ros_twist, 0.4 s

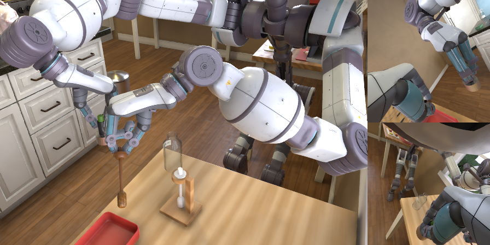R 831 -168 232, 0 0 -100, -79 62 0, 7, tips 22 43 153, 30 66 154, 5 74 154. L 881 -40 237, 31 -15 -94, -79 51 -34, 0, tips 22 -43 152, 24 -72 154, 9 -55 83. Base. Camera 1212 387 636, -67 -50 -54, -59 80 -1

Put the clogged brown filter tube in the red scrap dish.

right_twist: {linear: {x: 0.000, y: 0.000, z: 0.000}, angular: {x: 0.00, y: 0.00, z: 0.00}}
right_gripper: {position: 0.000}
right_thumb: {thumb_x: 0.000, thumb_y: 0.000, thumb_z: 0.000}
right_index: {index_x: 0.000, index_y: 0.000, index_z: 0.000}
right_middle: {middle_x: 0.000, middle_y: 0.000, middle_z: 0.000}
left_twist: {linear: {x: 0.141, y: 0.018, z: -0.180}, angular: {x: 0.48, y: 0.26, z: -1.00}}
left_gripper: {position: 0.000}
left_thumb: {thumb_x: 0.000, thumb_y: 0.000, thumb_z: 0.000}
left_index: {index_x: 0.000, index_y: 0.000, index_z: 0.000}
left_middle: {middle_x: 0.000, middle_y: 0.000, middle_z: 0.000}
cmd_vel: {linear: {x: 0.000, y: 0.000}, angular: {z: 0.000}}
